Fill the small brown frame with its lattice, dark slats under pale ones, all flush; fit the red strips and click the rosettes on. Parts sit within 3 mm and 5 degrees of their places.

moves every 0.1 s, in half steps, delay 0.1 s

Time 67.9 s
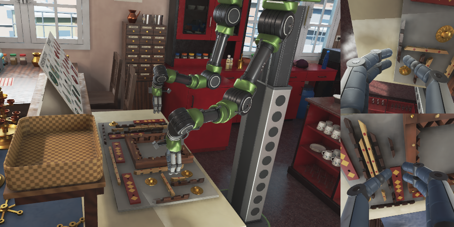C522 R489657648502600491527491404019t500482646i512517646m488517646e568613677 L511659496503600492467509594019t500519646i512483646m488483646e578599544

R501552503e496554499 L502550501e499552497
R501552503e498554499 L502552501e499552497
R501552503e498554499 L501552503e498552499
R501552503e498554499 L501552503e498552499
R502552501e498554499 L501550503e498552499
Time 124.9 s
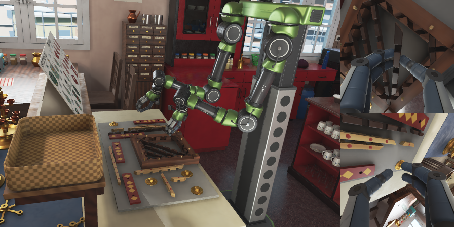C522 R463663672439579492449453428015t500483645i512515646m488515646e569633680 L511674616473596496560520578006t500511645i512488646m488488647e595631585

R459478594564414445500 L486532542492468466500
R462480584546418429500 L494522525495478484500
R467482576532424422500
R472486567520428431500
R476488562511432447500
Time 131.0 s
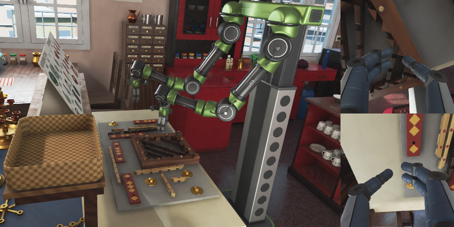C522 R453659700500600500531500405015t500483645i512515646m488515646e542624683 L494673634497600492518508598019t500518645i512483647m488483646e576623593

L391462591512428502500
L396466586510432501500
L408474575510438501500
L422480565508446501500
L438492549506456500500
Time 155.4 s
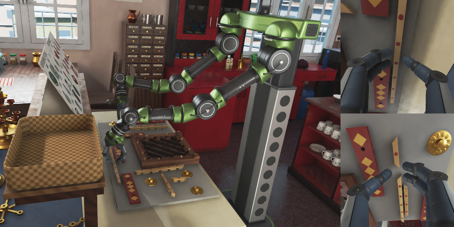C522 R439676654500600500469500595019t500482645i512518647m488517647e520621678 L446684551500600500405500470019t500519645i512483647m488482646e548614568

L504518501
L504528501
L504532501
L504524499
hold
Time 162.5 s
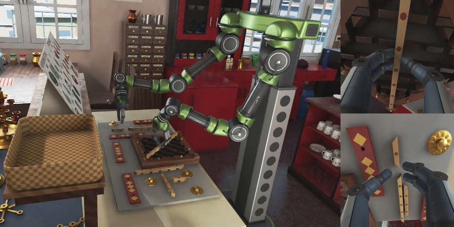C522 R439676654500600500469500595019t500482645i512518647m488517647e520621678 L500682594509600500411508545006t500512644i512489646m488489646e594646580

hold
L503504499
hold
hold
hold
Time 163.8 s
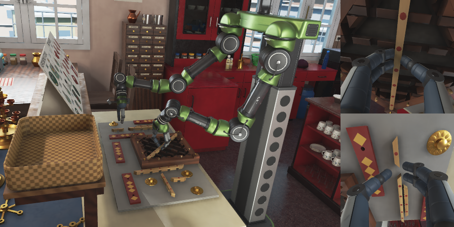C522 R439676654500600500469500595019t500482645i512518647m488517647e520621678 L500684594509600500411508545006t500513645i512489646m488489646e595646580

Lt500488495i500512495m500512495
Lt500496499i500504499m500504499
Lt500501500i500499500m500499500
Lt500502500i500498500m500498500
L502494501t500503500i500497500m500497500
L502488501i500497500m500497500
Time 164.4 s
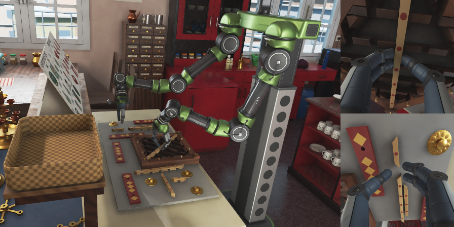C522 R439676654500600500469500595019t500482645i512518647m488517647e520621678 L500684594509600500411508545011t500515645i512487647m488487646e595646580

L500480500i500497500
L500478500t500501500i500496500m500497500
L492480504497500501500t500501500
L486486510493500502500t500501500
L481494513t500501500m500499500
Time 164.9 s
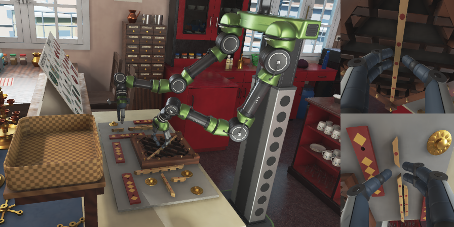C522 R439676654500600500469500595019t500482645i512518647m488517647e520621678 L499681594509600500411508545017t500517645i512483647m488483646e593646580

L484502512493500502500t500501500
L489510507
L497516503
L500518500
L503516499
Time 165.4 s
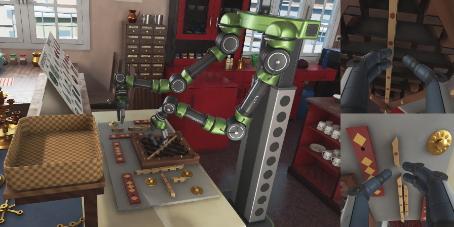C522 R439676654500600500469500595019t500482645i512518647m488517647e520621678 L496682596508600496411509545019t500519645i512482647m488483646e592645581

L503512499
hold
hold
hold
R501518498 L503496499
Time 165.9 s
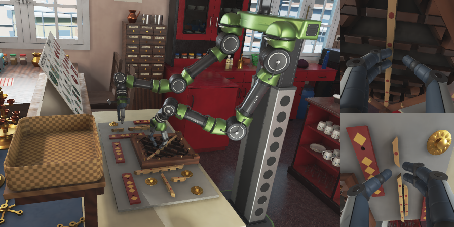C522 R439676654500600500469500595019t500482645i512518647m488517647e520621678 L496684596508600496411509545019t500519645i512482646m488483646e592645581

R503536497 L503490499
R503552497 L503482499
R505556497 L501476498
R504552499 L503474490500496500500
R504544499 L504476480500494500500
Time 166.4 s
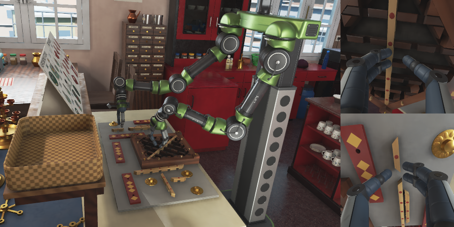C522 R439685653501600500469500595019t500482645i512518647m488517647e519621678 L496681596508600496411509545019t500519645i512482647m488483646e591645581

R503528499 L506484481
hold
L503496497
hold
hold
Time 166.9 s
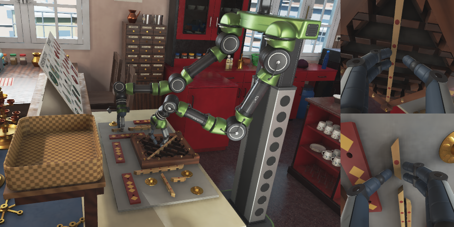C522 R439690653500600500469500595019t500482645i512518647m488517647e519620677 L497679594508600496410509543019t500519645i512482647m488483646e591645581

hold
Rt500504500i500496500m500496500 L507492465499490502500
Ri500495500m500495500 L516486425501478504500
Rt500505500i500495500m500495500 L524482380500466506500
Rt500505500i500495500m500495500 L531482354500458506500
Rt500505500i500495500m500495500 L534486338498452506500
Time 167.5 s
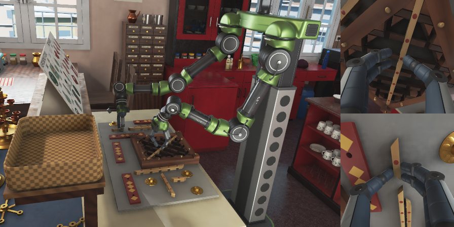C522 R439690653500600500469500595010t500486646i512513647m488513647e519620677 L499676578506600497404506528019t500519645i512482647m488483646e596646577

R503494499500498500500t500503499i500497499m500497499 L534488332498450506500
R506478494499484502500t500510495i500492496m500492496 L534492332498448506500
R513460487500466506500t500517491i500487493m500487493 L531492333500450506500
R519456481498448527500t500518490i500486493m500486493 L530496342501452504500
R524462476497438549500t500517492i500485494m500485494 L529498352499456504500
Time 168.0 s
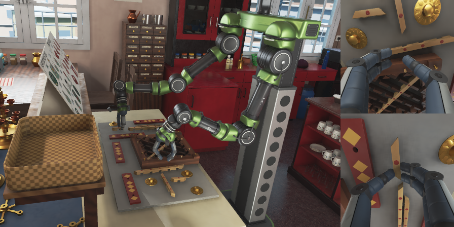C522 R440685652496600499455499589007t500489644i512512646m488512646e520622677 L506675544502600499400502492019t500519645i512482647m488483646e600647571

R531470474497430568500 L528500368499460504500
R535472471502424578500 L526502382499466504500
R538472468510416579500m500484493 L521506402499472504500
R537472464522410574500 L516510423499478502500
R536470459534404564500 L510510449499486502500
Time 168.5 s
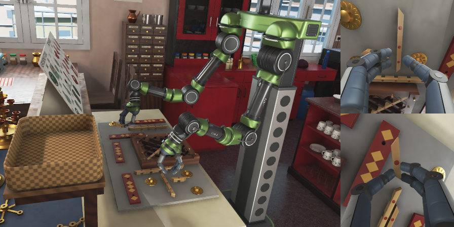C522 R445679645450585486423464553007t500489644i512512646m488512646e544639676 L510676520500600500405500468019t500519645i512482647m488483646e599646566

R535468457547402555500
R536466455557402546500
R536466453564402537500
R538468454565402532500
R536468453569402529500
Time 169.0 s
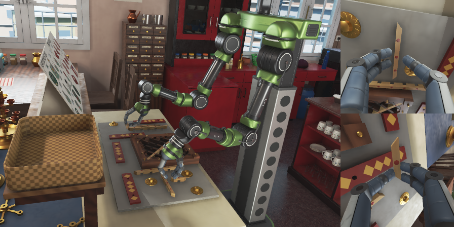C522 R452672635437574475431432476007t500489644i512512646m488512646e554643672 L511677516500600500406500466019t500519645i512482647m488483646e599646565

R536472455569404527500
R536474455570404525500
R534486454570402517500
R534498454572400506500
R531510455570400493500
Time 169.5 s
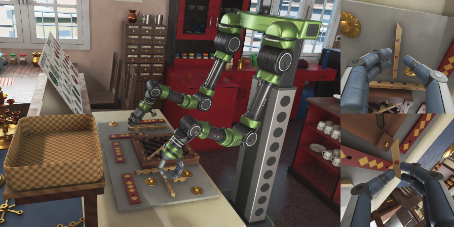C522 R459668626446578470482455413007t500489644i512512647m488512646e558644667 L511677516500600500406500466019t500519645i512482647m488483646e599646565

R529514457568402478500
R524516459562404463500
R523518461560406452500
R521518463551406447500
R522518463541406450500
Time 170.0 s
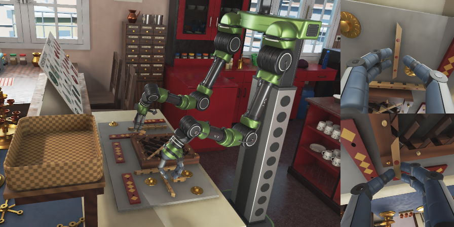C522 R465673617485598485542492410007t500489644i512512647m488512646e550638657 L511677516500600500406500466019t500519645i512482647m488483646e599646565

R523518468529410463500
R524520470515416480500
R521520475505430491500
R517520480499444497500
R510514489496464501500
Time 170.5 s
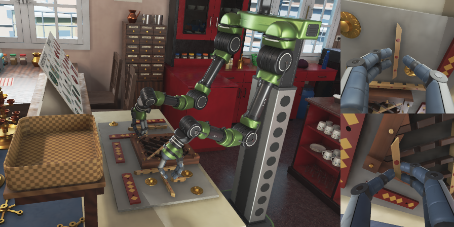C522 R470677611507600497583492445007t500489644i512512647m488512646e548636654 L511677516500600500406500466019t500519645i512482647m488483646e599646565

R506508494497480501500t500515493i500484493
R504502499497492501500
hold
hold
hold
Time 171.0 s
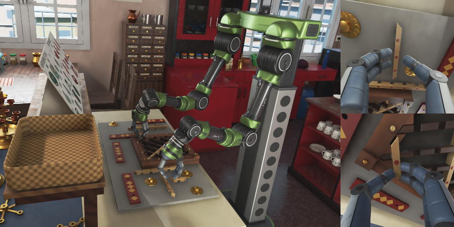C522 R470678610507600496588492453007t500489644i512512646m488512646e550637655 L511677516500600500406500466019t500519645i512482647m488483646e599646565

hold
hold
R499500504 L501498503
L501498504
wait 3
R503506503
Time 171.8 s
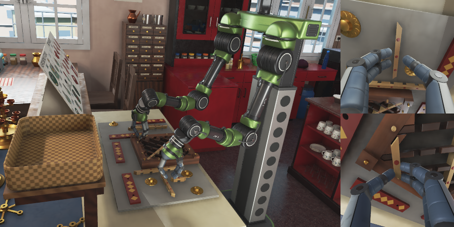C522 R470678610507600496588492453007t500489644i512512646m488512646e550637655 L511677517500600500406500466019t500519645i512482647m488483646e599646565

R503514503500498500500
R503520503
R501518503
R501514503
R501512503
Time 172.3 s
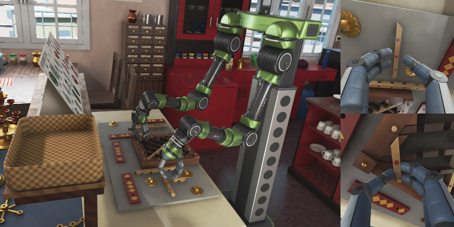C522 R470682610507600496588492454007t500489644i512512646m488512646e551638656 L511677517500600500406500466019t500519645i512482647m488483646e599646565

hold
hold
hold
R502498501
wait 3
Rt500511496i500488495m500488495
R501498503499500502500t500504499i500496499m500496499
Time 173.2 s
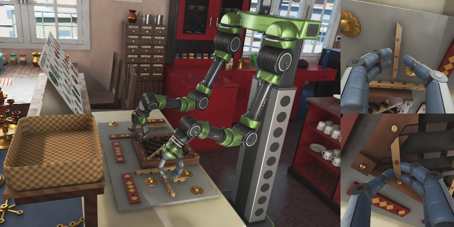C522 R470683610507600496588492454007t500488644i512512646m488512646e551638656 L511677517500600500406500466019t500519645i512482647m488483646e599646565

Rt500499500i500501500m500501500
R501498503500500500500t500498499i500502500m500502500
R502494501t500497500i500503500m500503500
R502490501t500497500i500503500m500503500
R502482501t500498500
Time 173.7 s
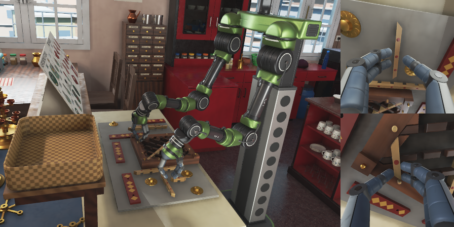C522 R470682610507600496588492454014t500484645i512515647m488515647e551638656 L511677517500600500406500466019t500519645i512482647m488483646e599646565

R503478503t500498500i500502500m500503500
R518478508i500502500
R533482515t500498501
R539490515501500498500
R534498513
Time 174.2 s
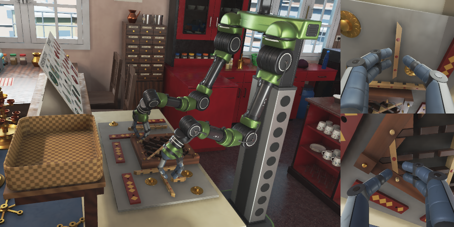C522 R474679612507600496588492454019t500482645i512518647m488518647e553640657 L511677517500600500406500466019t500519645i512482647m488483646e599646565

R522512509
R511522506
R505526504
R502522501
R502514501
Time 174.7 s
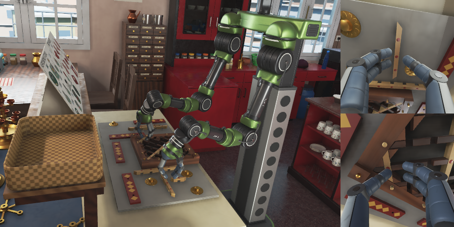C522 R477682613508600496588491454020t500481646i512518647m488518647e556641659 L511677517500600500406500466019t500519645i512482647m488483646e599646565

hold
hold
Rt500499500
hold
hold
R501496503 L500518500
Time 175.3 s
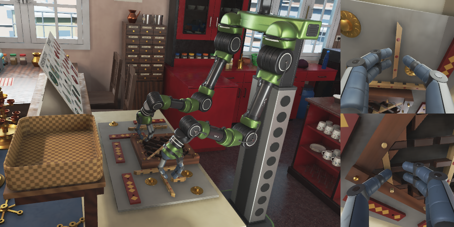C522 R477683613507600497588492454019t500482645i512518647m488518647e556641659 L511677517500600500406500466019t500519645i512482647m488483646e599646565

R501488503 L500536500
R501480503 L499554502
R503474505 L501556503
R505472518500506500500 L501552503
R505474531500510500500 L503544503
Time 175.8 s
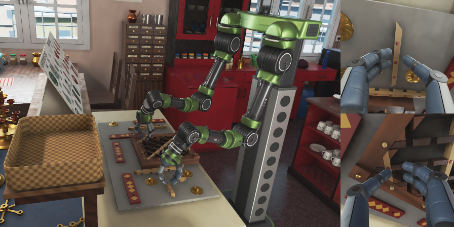C522 R477679614508600496588492453020t500481645i512518647m488518647e555641659 L511686516500600500406500466019t500519645i512482647m488483646e600647566

R505482531501510498500 L502528501
L501514503
hold
hold
hold
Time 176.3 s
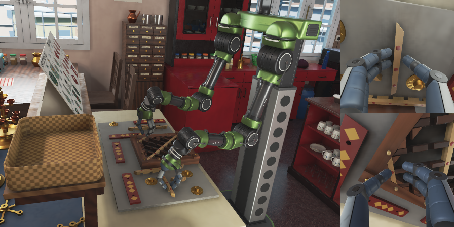C522 R477677617508600496586491450020t500481645i512518647m488518647e556641660 L511690517500600500406500466019t500519645i512482647m488483646e601647566

L502498501
R503494518500506500500t500502499i500497499m500498499 Lt500495500i500505500m500504500
R505490548500516500500t500508498i500493498m500493498
R508486587501530498500t500503499i500497499m500497499 Li500505500m500504500
R512486618501540496500t500508497i500493498m500493498 Lt500495500i500505500m500505500
R514488639504548495500t500497501i500502501m500502501 Lt500495500i500505500
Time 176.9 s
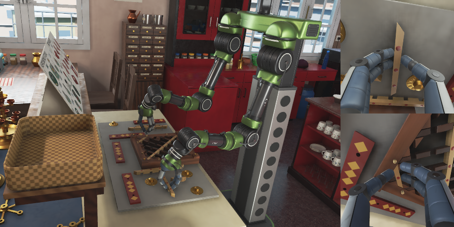C522 R478675631509599495576490436007t500488643i512512645m488512645e557643664 L511690516500600500406500466009t500514646i512487647m488487647e601647566

R514492650504554495500 Lt500499500i500501500m500501500
R514494650506556496500 L500482506t500493496i500506497m500505497
R516498644506554496500t500498501 L498452512500502500500t500486492i500512494m500511495
R515500629506550496500 L488424538499510497500t500481491i500515493m500514494
R514504614506544496500 L474410574499522497500t500483492m500514494
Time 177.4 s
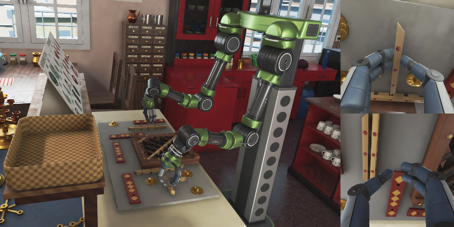C522 R481675658510599494549490413016t500483645i512515647m488515646e561646674 L510684518500600500406500467007t500512644i512488646m488488646e600647566

R510506592504538495500 L462418612499532496500
R508510572503530497500 L456434635499538496500
R505510550503520499500 L452454648499542496500
L448474653499544496500
R503502511 L447490657501544496500
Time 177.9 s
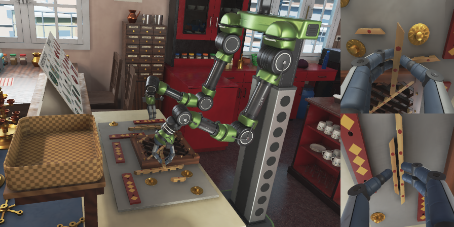C522 R482676673511599494530491405016t500483645i512515647m488515646e562646677 L501671545503600498400503493006t500511644i512488646m488488646e594646570

L447500657501544496500
L447504657501544496500
L449508658501544496500
L449512656503542497500
L452516648503540497500
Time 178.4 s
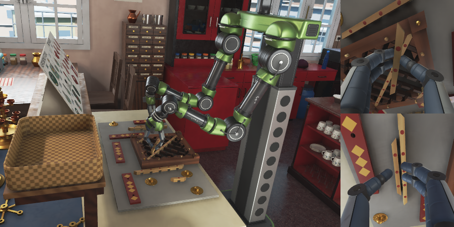C522 R482677673511599494530491405016t500483645i512515647m488515646e562646678 L489673578505600497403506524006t500511644i512488646m488488646e586643577

L456518635503534497500
R503498499 L462520618501530498500
L469522595501522498500
L476522574503518499500
L485516548
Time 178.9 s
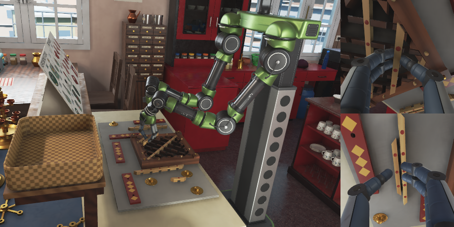C522 R482677673511599494530491405016t500483645i512515647m488515646e562646678 L481677602507600496410508544006t500511644i512488646m488488646e577639584

L494508525502506501500
L499502510
hold
hold
hold
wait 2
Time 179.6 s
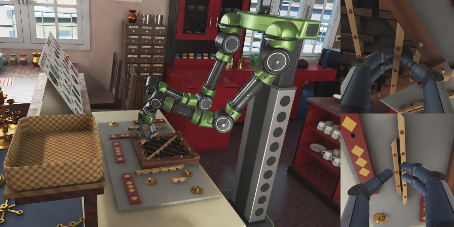C522 R482677673511599494530491405016t500483645i512515647m488515646e562646678 L480679605507600496412508546006t500511644i512488646m488488646e576638585

R503498497 L503500497
hold
L503498497
hold
L503498499
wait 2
L503506499502498501500t500485493i500515493m500515493
L503514499503496499500
